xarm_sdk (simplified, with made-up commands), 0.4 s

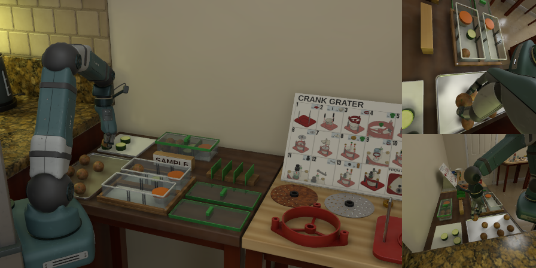R 341 413 100, 0 49 -87, -14 -86 -49, 17, tips 15 24 125, 15 69 125, 7 44 65. Base. Camera -136 -1217 797, 43 82 -38, 89 -46 -1
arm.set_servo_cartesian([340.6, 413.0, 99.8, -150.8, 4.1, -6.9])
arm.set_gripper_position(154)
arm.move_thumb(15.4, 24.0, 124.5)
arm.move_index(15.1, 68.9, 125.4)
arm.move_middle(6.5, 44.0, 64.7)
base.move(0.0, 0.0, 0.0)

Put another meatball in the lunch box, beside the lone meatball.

arm.set_servo_cartesian([354.8, 355.1, 109.2, -145.1, 5.1, 26.1])
arm.set_gripper_position(22)
arm.move_thumb(15.7, 29.9, 123.5)
arm.move_index(15.7, 63.0, 124.3)
arm.move_middle(6.5, 44.0, 64.6)
